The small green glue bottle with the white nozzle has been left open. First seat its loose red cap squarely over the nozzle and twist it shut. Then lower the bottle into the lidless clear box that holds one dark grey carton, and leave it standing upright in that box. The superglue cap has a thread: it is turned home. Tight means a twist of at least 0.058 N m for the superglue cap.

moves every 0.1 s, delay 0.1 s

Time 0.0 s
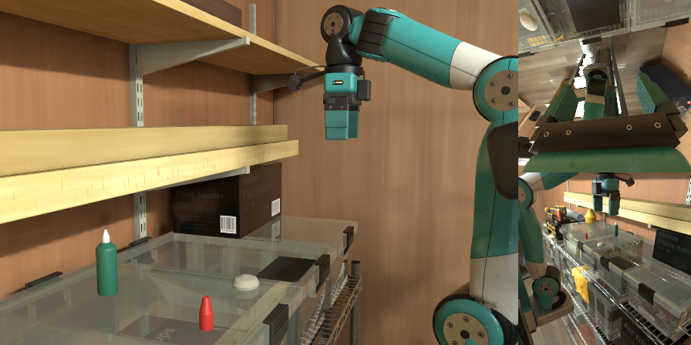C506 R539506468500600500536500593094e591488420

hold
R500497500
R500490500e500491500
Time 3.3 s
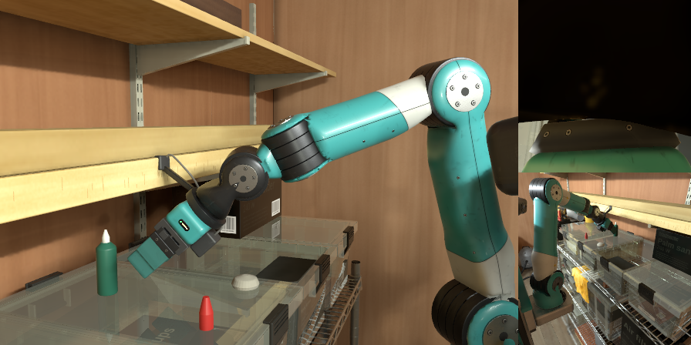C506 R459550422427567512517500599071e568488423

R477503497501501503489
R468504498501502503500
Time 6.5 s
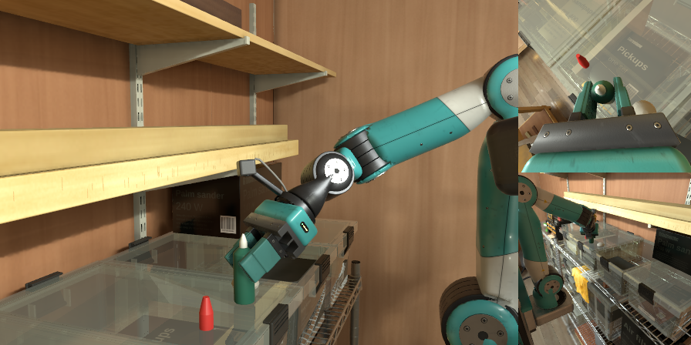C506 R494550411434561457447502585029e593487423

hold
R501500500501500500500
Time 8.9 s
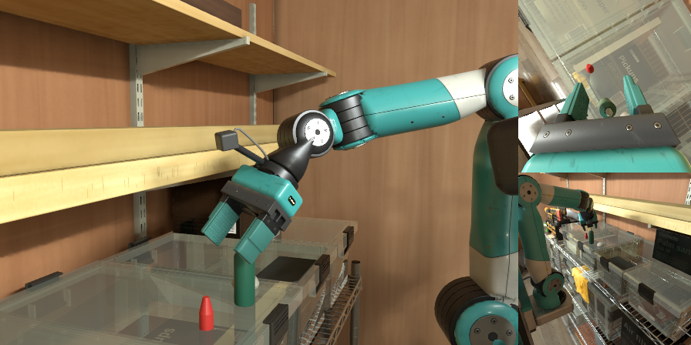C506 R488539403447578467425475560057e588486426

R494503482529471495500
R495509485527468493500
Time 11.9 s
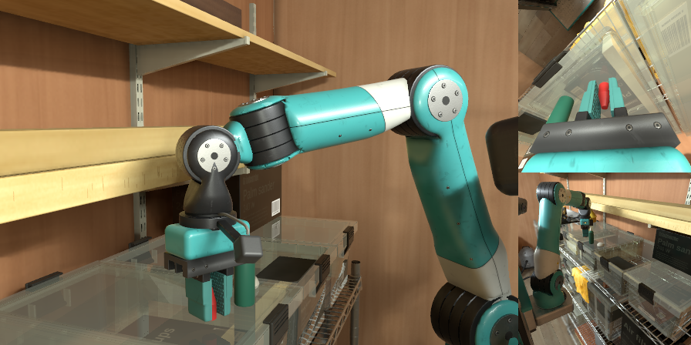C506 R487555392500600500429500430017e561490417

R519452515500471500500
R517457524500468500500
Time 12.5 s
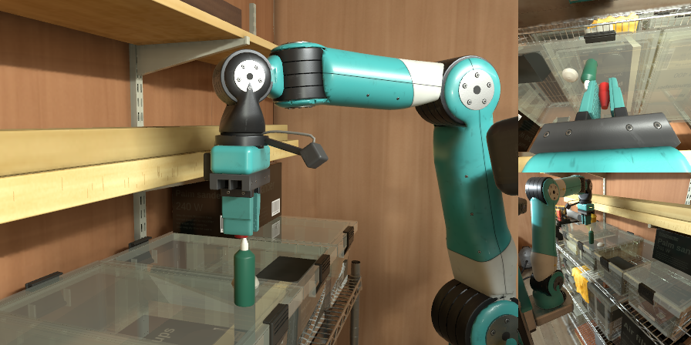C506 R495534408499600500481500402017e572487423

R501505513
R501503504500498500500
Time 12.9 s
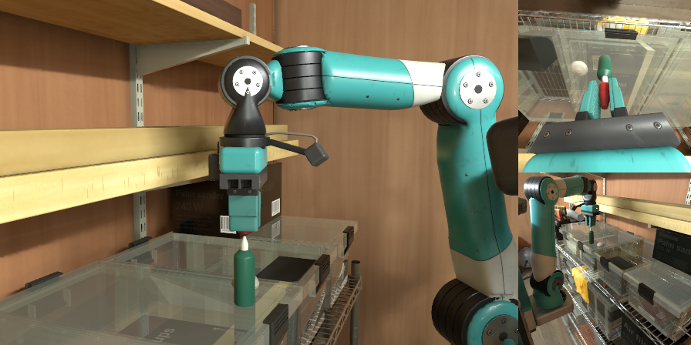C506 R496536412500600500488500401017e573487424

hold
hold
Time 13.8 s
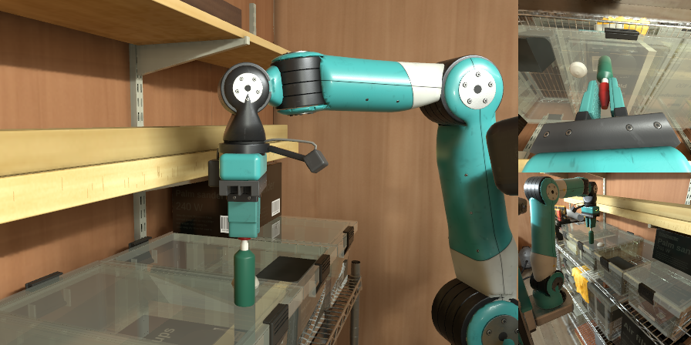C506 R495538412500600500488500401017e573487424

R500506500
R500506500
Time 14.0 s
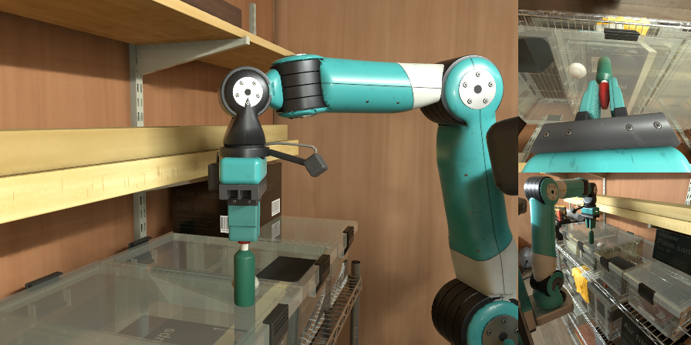C506 R496540412500600500488500401017e573487424

R500506500
hold
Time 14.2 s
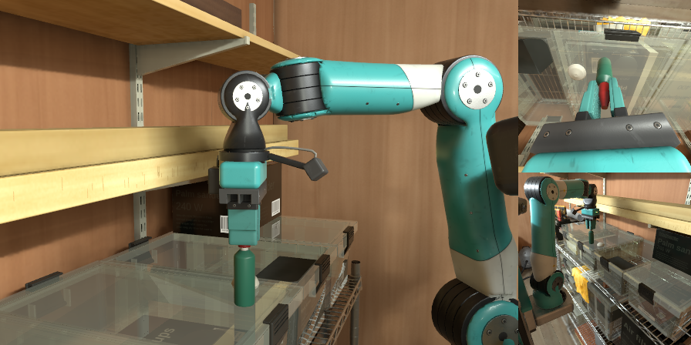C506 R495541412500600500488500401017e573487424

R500500500
hold
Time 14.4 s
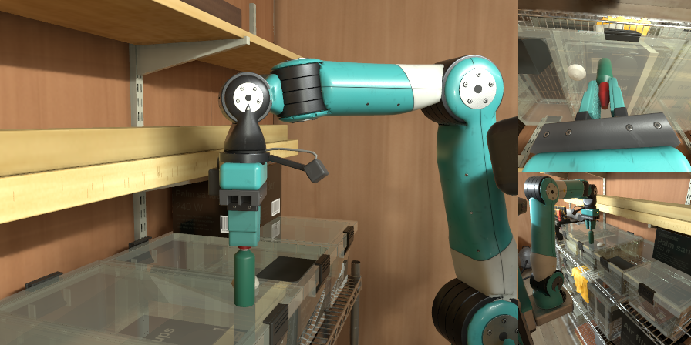C506 R495541412500600500488500401017e573487424

hold
hold
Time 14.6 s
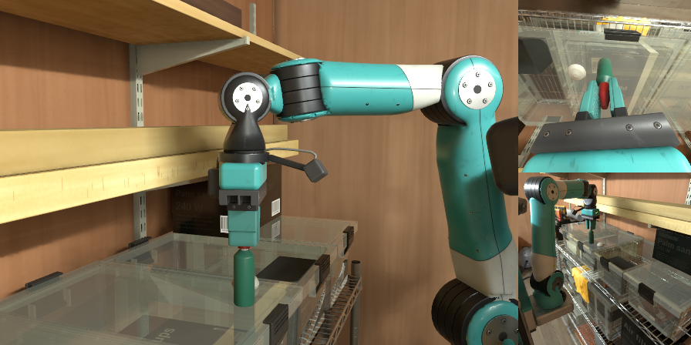C506 R495541412500600500488500401017e573487424

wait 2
R500501500500506500500
R500503500500524500500
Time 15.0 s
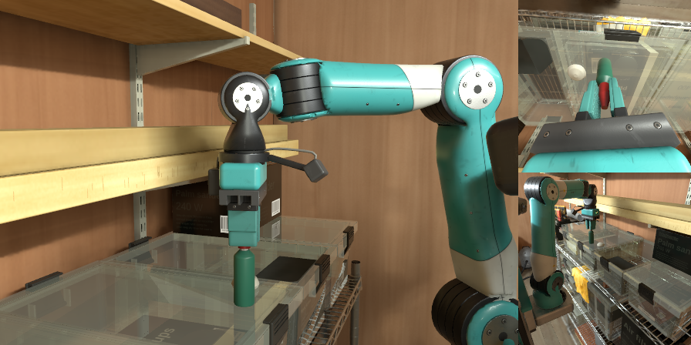C506 R495541412500600500485500401017e573487424

R500506500500541500500
R500507500500550500500
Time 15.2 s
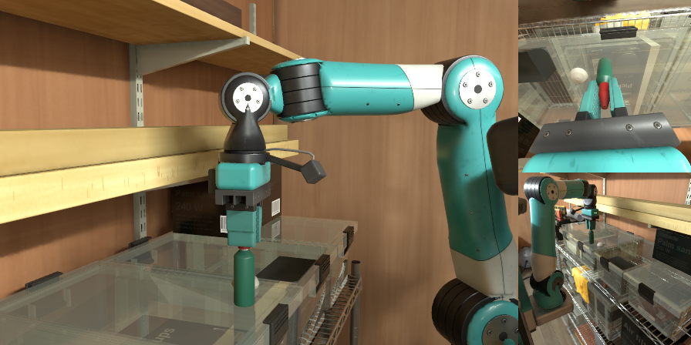C506 R496541412500600500459500409017e573487424

R500508500500551500500
R500509500500552499500
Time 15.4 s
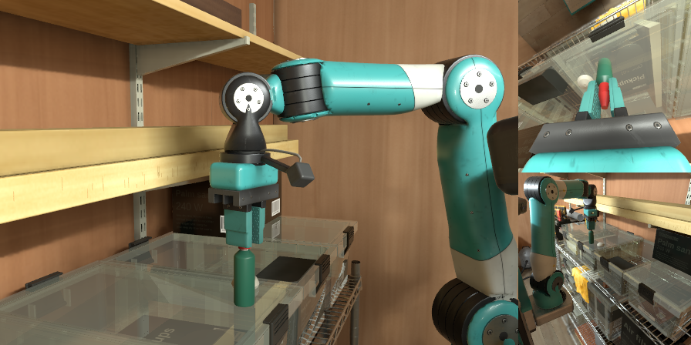C506 R496541412499600500429499429017e573487424

R500509500500551499500
R500508501500551499500
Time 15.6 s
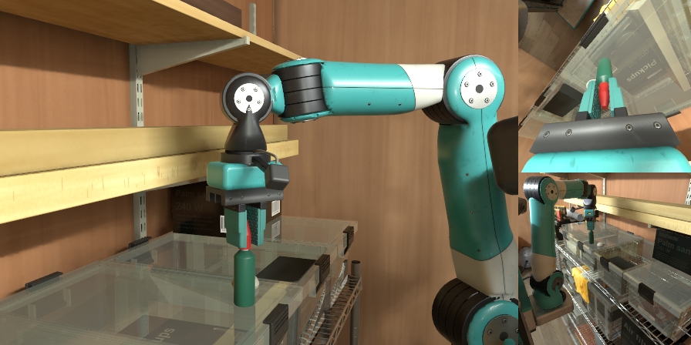C506 R495541412499600500409499459017e573487424

R500508500500552499500
R500509500500553499500
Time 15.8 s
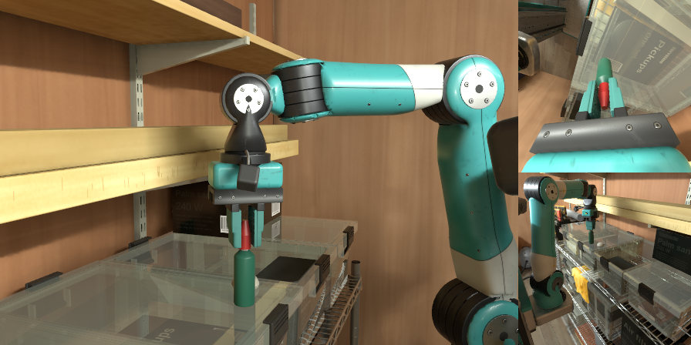C506 R496541412499600500400499493017e573487424

R500509500500553499500
R500509500500552499500
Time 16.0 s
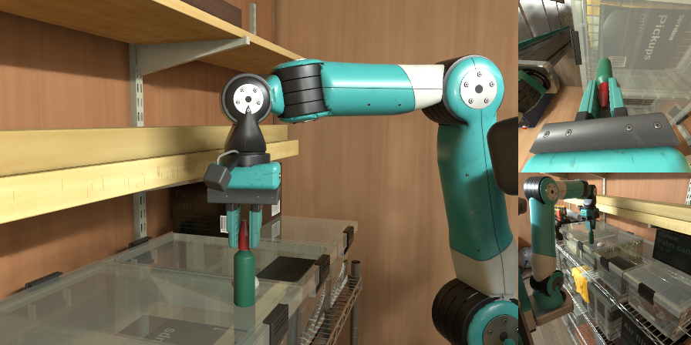C506 R496541412499600500405499530017e573487424

R500508500500552499500
R500508500500551499500
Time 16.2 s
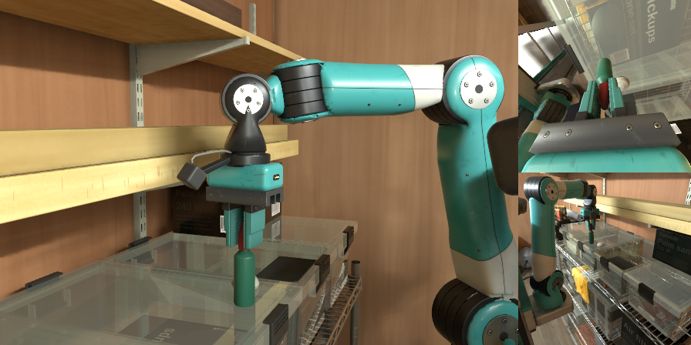C506 R495541412499600500421499562017e573487424

R500509500500553500500
R500509500499552500500
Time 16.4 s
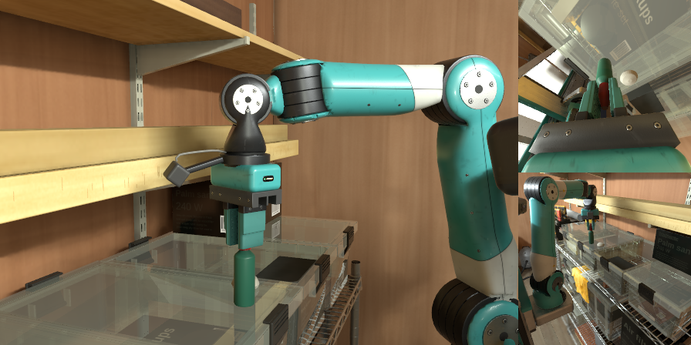C506 R495541412499600500449499586017e573487424

R500509500499553499500
R500509501499552499500
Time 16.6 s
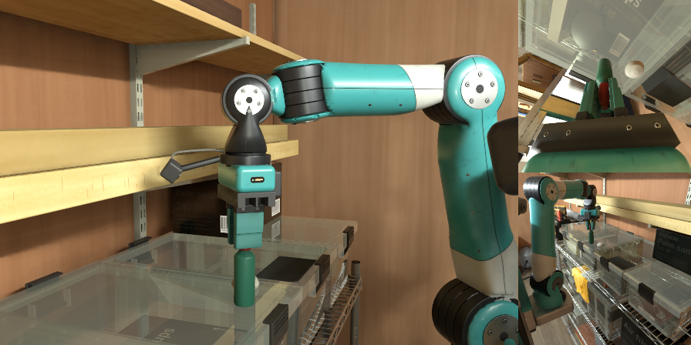C506 R495541412499600500484500599017e573487424

R500509500500551499500
R500508500500551499500
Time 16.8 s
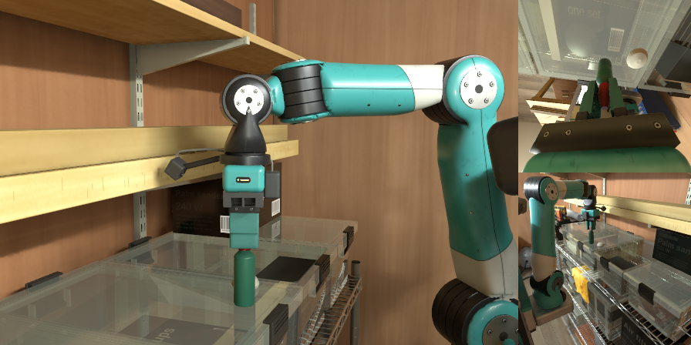C506 R496541412499600500520500598017e573487424

R500509500500551499500
R500509500500552499500
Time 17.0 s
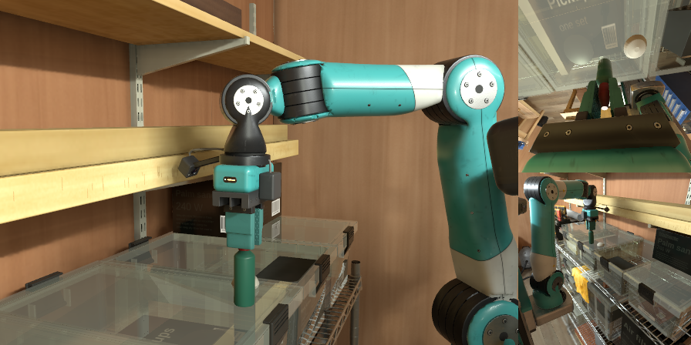C506 R495542412499600500553500585017e573487424

R500509500500552499500
R500509500499552499500
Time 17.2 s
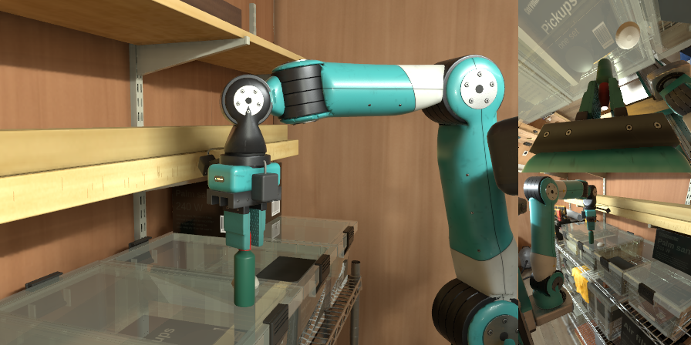C506 R495542412499600500580500560017e573487424

R500509500499552499500
R500508500500552499500
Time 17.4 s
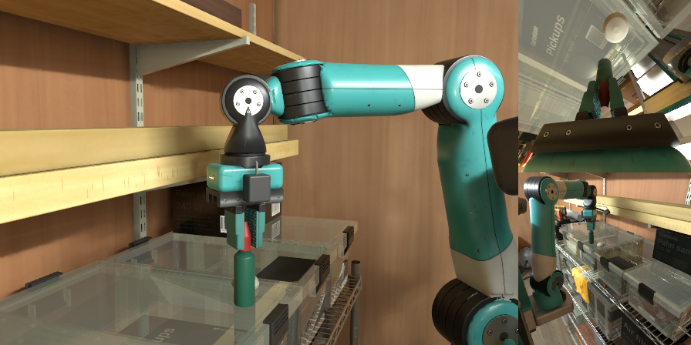C506 R495542412499600500596501527017e573487424

R500509500500551499500
R500509500500550500500
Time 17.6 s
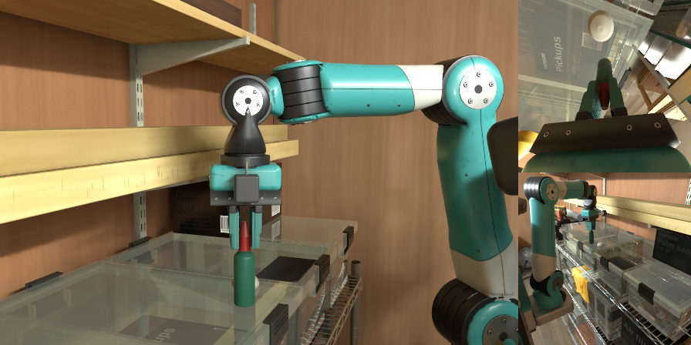C506 R495542412500600500600501492017e573487424

R500509500500540500500
R500508500500528499500
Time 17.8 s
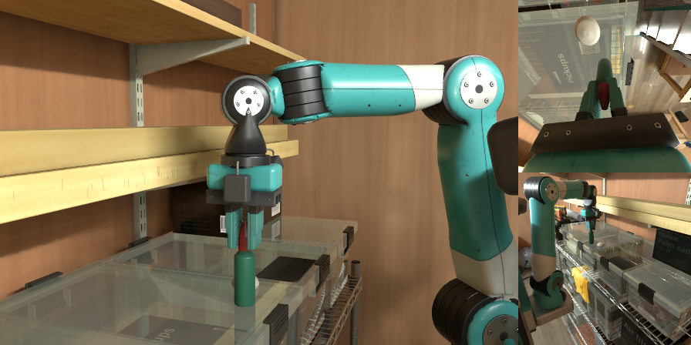C506 R496542412499600500593501463017e573487424

R499509500500520499500
R499509500500518499500
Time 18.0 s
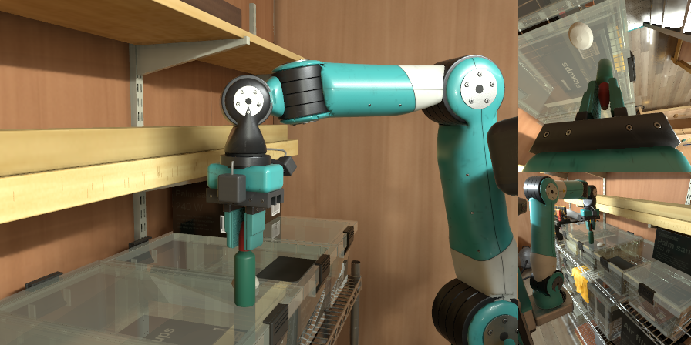C506 R496542412500600500587501450017e573487424

R499500500500499500500
hold
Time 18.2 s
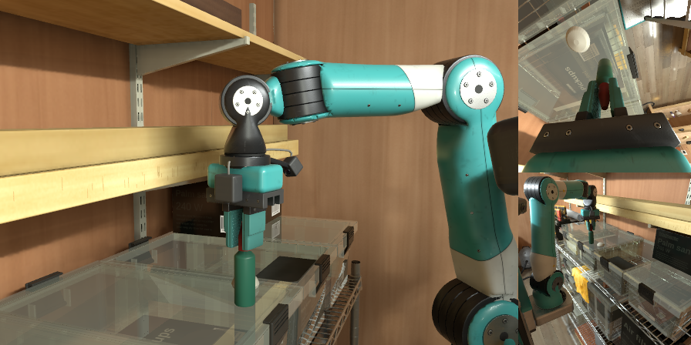C506 R495542412500600500585500447017e573487424

hold
hold
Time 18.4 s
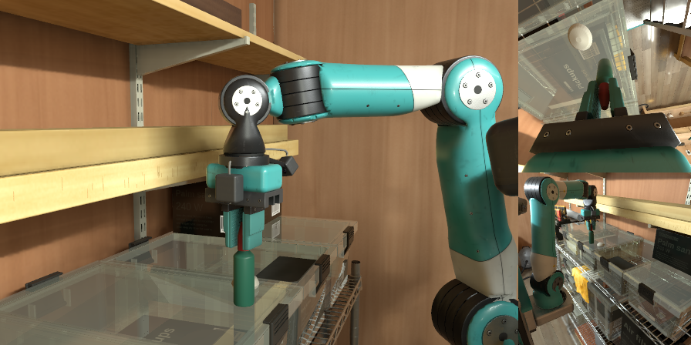C506 R495542412500600500587501451017e573487424

hold
R501492502500493501500
R503482506499485502500
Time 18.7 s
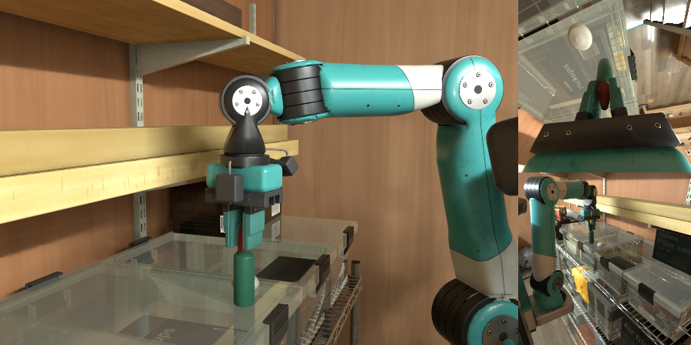C506 R495542412500600500587501452017e573487424

R504473515500476504500
R504470525501469505500
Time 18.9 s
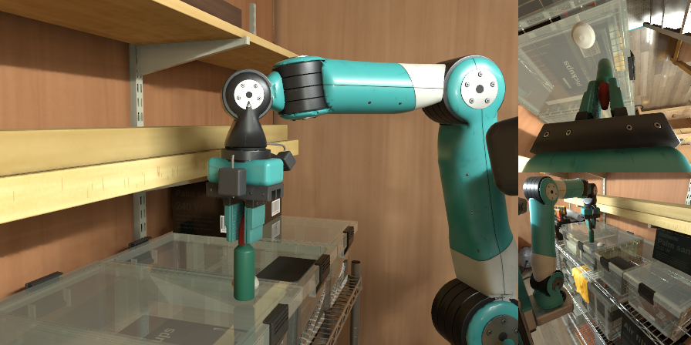C506 R496537414498600499593502464017e576487424

R505477538502464504500
R505486549503461503500
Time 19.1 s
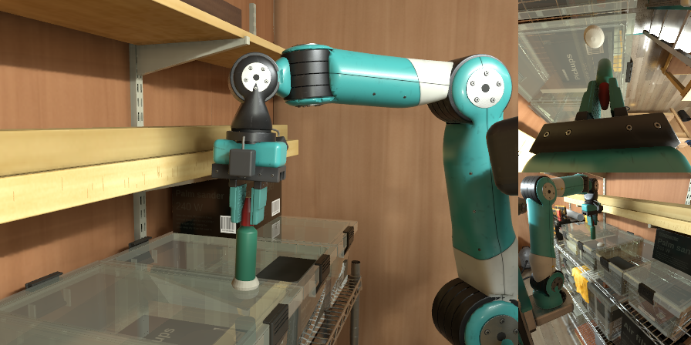C506 R497531420494600499599506487017e578487425

R504498556504461501500
R503505556505462499500
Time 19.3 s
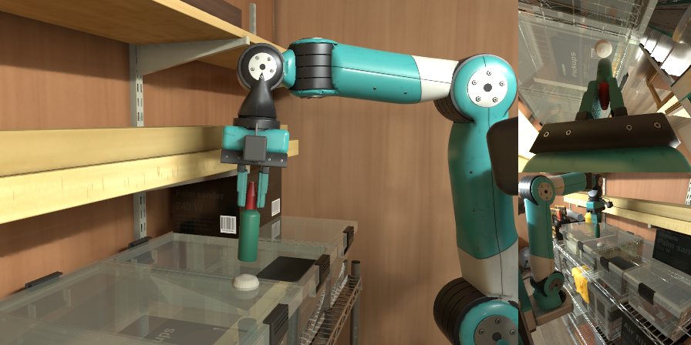C506 R498529430492600499599508515017e579487426

R501513555505463499500
R499519549505465500500
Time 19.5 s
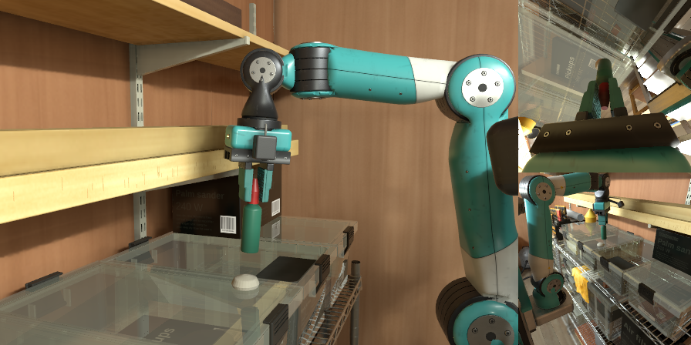C506 R498530442493600501591506541017e578487427

R496522539505471502500
R494520526505479503500
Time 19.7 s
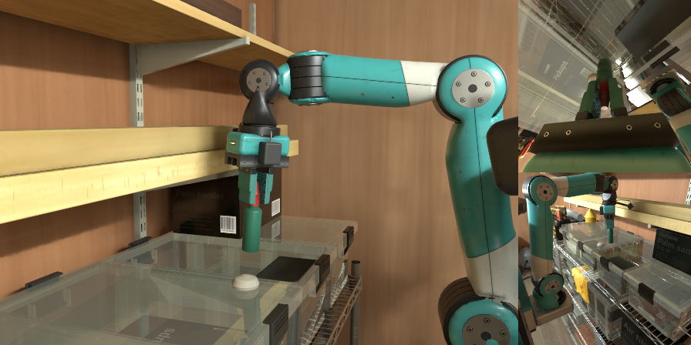C506 R498535452492600502578505562017e576487428

R496512513503489503500
hold
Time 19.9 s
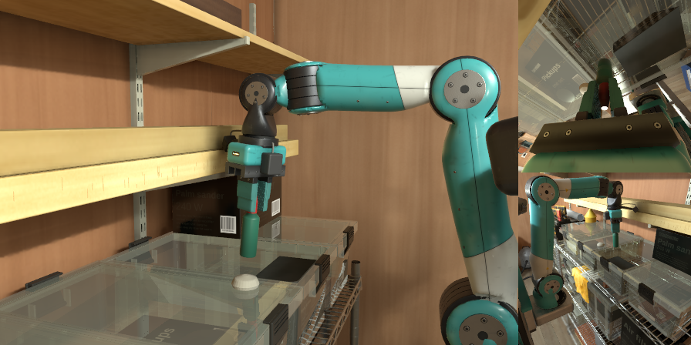C506 R497538457489599503569505572017e576487429

R500501500501499500500
hold
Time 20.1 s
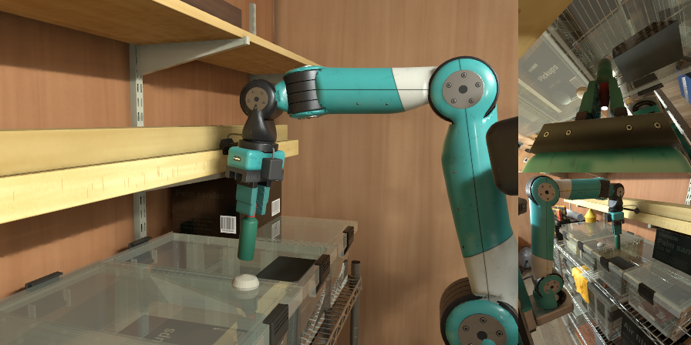C506 R497539457488599504568505573017e576487429

R500501499500500500500
hold
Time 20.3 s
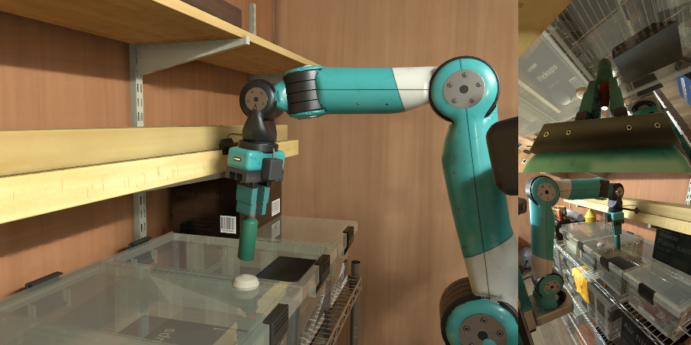C506 R497539457489599504568505573017e576487429

hold
hold
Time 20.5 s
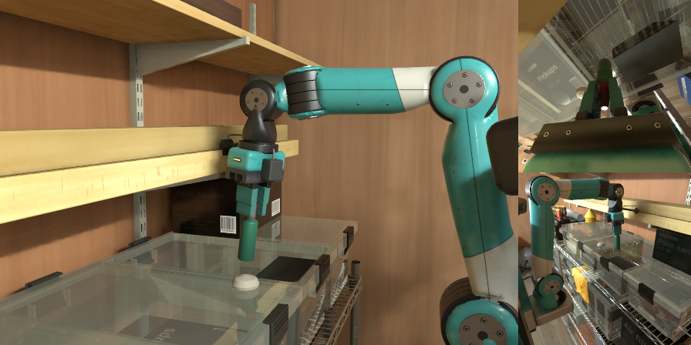C506 R497539457489599504568505573017e576487429

R495511505502494502500
R490524511504487505500
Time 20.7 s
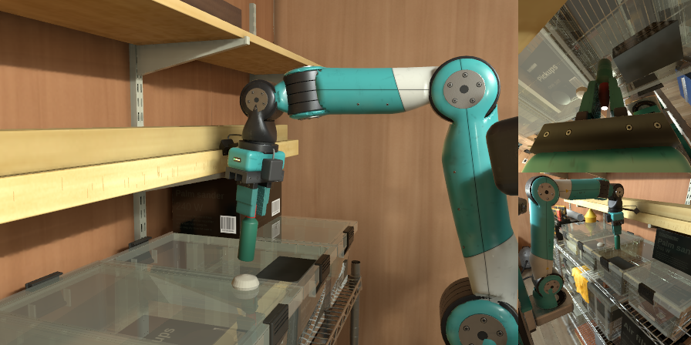C506 R496540457487599504566505575017e576487429

R487536515505482505500
R487542516505481503500
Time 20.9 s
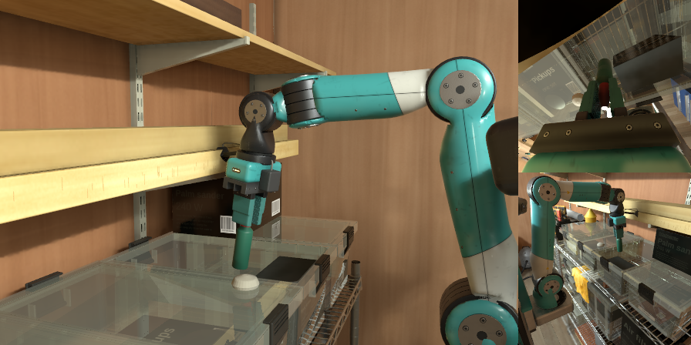C506 R494547460483598506556505583017e574487430

R487546515503483500500
R490547514501486498500
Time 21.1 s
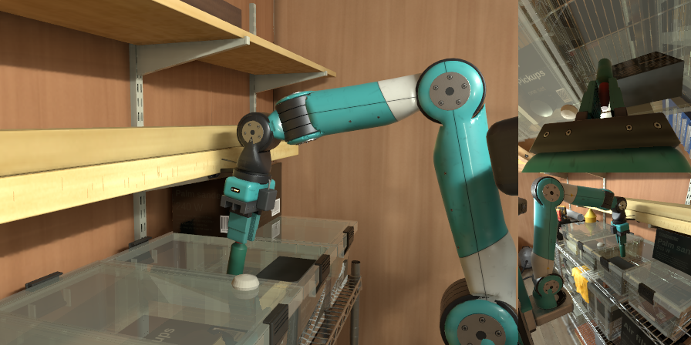C506 R491557464482598506545503589017e570488432

R498546511499490494500
R504546508497494490500
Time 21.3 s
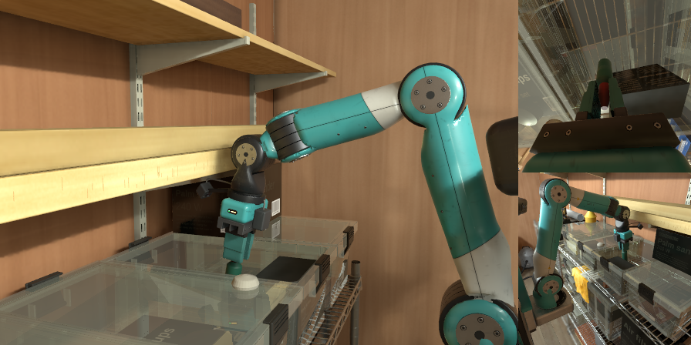C506 R490567466485599504538502592017e564489435

R507538505496498488500
R508528503497499489500
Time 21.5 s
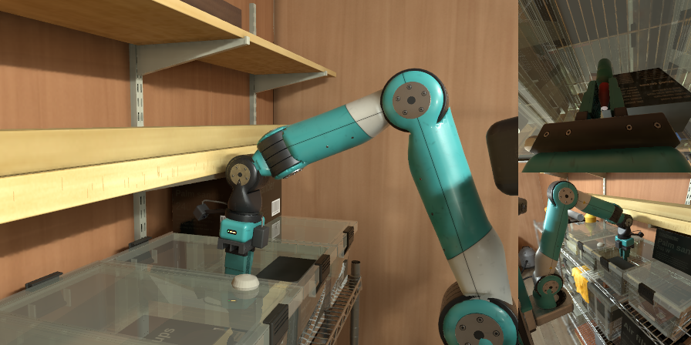C506 R491575467494600501536501593017e559491438

R505514501498500493500
hold
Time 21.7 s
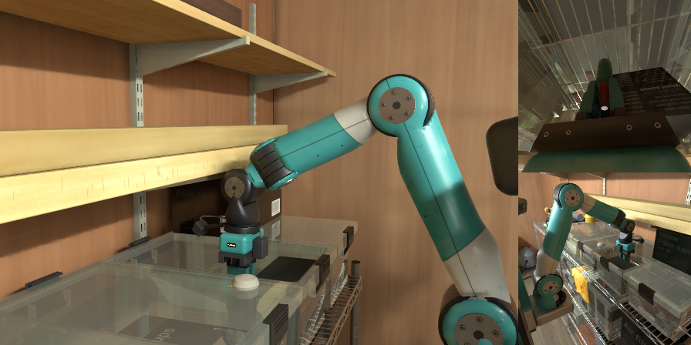C506 R493579468499600500536500593017e556493439

hold
hold
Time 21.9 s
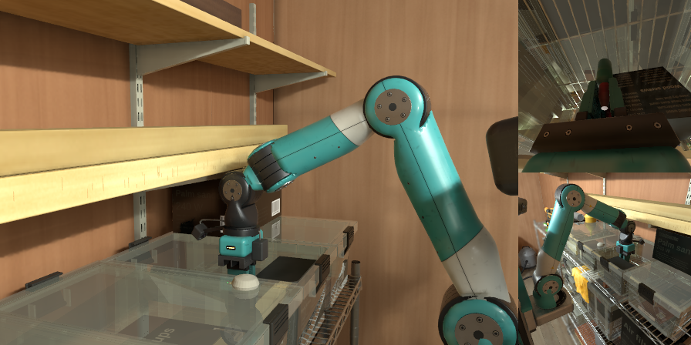C506 R492579468500600499536501593017e555493439

R500500499
R500502500
R500504500
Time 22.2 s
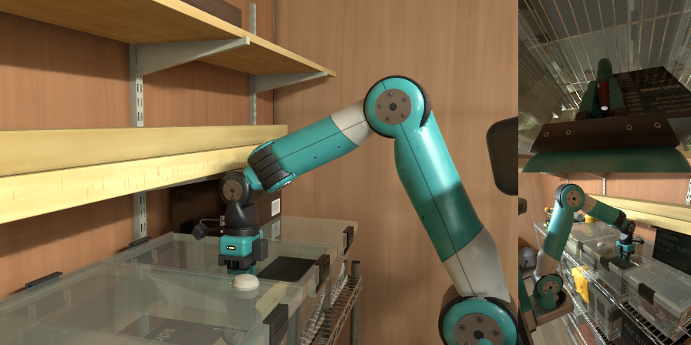C506 R492579468500600499536501593017e555493439

R500505500
R500500500
